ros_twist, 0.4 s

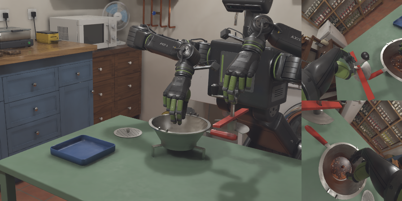R 456 24 120, -1 0 -100, 94 35 -1, 39, tips 15 20 124, 24 74 126, 7 74 125, -10 41 66, -21 39 59. L 466 230 234, 1 -4 -100, -99 -17 0, 15, tips 15 -31 124, 25 -61 126, 6 -62 125, -10 -42 56, -22 -42 51. Base. Camera 1407 837 531, -68 -68 -27, -71 70 2

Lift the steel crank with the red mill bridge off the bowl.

right_twist: {linear: {x: 0.015, y: 0.012, z: -0.028}, angular: {x: -0.01, y: 0.01, z: 0.00}}
right_gripper: {position: 0.039}
right_thumb: {thumb_x: 0.000, thumb_y: 0.000, thumb_z: 0.000}
right_index: {index_x: 0.000, index_y: 0.000, index_z: 0.000}
right_middle: {middle_x: 0.000, middle_y: 0.000, middle_z: 0.000}
right_ring: {ring_x: 0.000, ring_y: 0.000, ring_z: 0.000}
right_little: {little_x: 0.000, little_y: 0.000, little_z: 0.000}
left_twist: {linear: {x: 0.000, y: 0.000, z: 0.001}, angular: {x: 0.00, y: 0.00, z: 0.00}}
left_gripper: {position: 0.000}
left_thumb: {thumb_x: 0.000, thumb_y: 0.000, thumb_z: 0.000}
left_index: {index_x: 0.000, index_y: 0.000, index_z: 0.000}
left_middle: {middle_x: 0.000, middle_y: 0.000, middle_z: 0.000}
left_ring: {ring_x: 0.000, ring_y: 0.000, ring_z: 0.000}
left_little: {little_x: 0.000, little_y: 0.000, little_z: 0.000}
cmd_vel: {linear: {x: 0.000, y: 0.000}, angular: {z: 0.000}}
